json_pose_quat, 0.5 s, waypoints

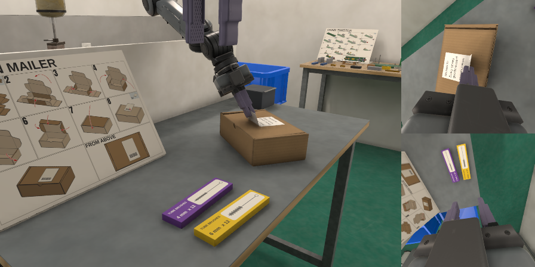R 444 -249 1077, 0 0 -100, 95 -30 0, 46. L 394 181 853, 54 -12 -83, -71 -59 -38, 0. Base. Camera 605 -663 1099, -37 87 -34, 92 39 1
{"right": {"position": [0.444, -0.249, 1.077], "rotation": [0.000, 0.805, 0.593, 0.002], "gripper": 0.046}, "left": {"position": [0.394, 0.181, 0.853], "rotation": [0.077, -0.848, 0.443, -0.280], "gripper": 0.000}, "base": [0.000, 0.000, 0.000]}

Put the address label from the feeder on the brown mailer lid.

{"right": {"rotation": [0.001, 0.806, 0.592, 0.003]}, "left": {"position": [0.394, 0.180, 0.853], "rotation": [0.078, -0.849, 0.444, -0.275], "gripper": 0.019}}
